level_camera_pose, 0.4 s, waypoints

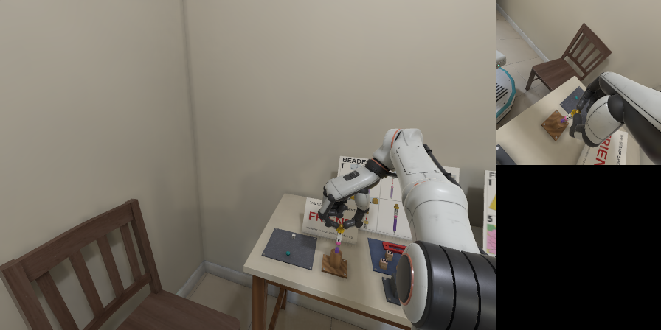R 281 393 554, 1 100 1, -99 0 10, 1, tips 24 50 155, 26 83 157, 9 62 105, -14 57 94, -30 56 84. Base. Camera 540, 0 33 95, 100 0 0
R570598388501600501401500510001t500500500i500500500m500500500r500500500l500500500 B500500500

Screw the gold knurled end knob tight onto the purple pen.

R570599388500600500417500556000t501506497i501494497m500500493r500500494l501501495 B501499500
